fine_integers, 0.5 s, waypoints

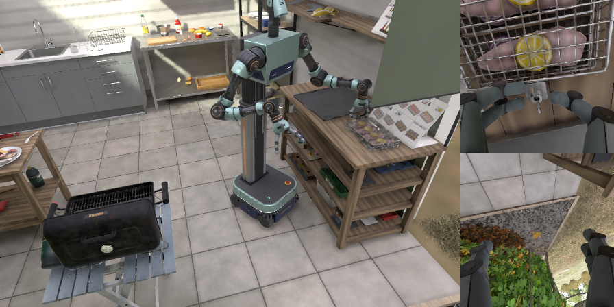R 429 -298 961, 57 0 -82, 46 83 32, 126, tips 0 -75 146, 12 74 147, -12 74 147. L 473 415 844, 0 0 -100, -70 -72 0, 30, tips 0 24 130, 12 -23 131, -12 -23 130. Base. Camera 1194 -1398 1870, -61 54 -58, 69 72 -6
42871,-29822,96107,7459,24360,2370,12610,0,-7494,14556,1152,7370,14671,-1151,7370,14671,47284,41483,84414,-29104,11818,-57,3039,0,2429,12957,1152,-2322,13083,-1152,-2320,13032,0,0,0

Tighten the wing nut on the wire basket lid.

42884,-29827,96100,7454,24355,2361,12610,0,-7487,14560,1151,7360,14675,-1151,7360,14675,47283,41528,84416,-29053,11954,-41,1749,0,1879,12967,1152,-1425,13083,-1152,-1433,13031,5,-5,1
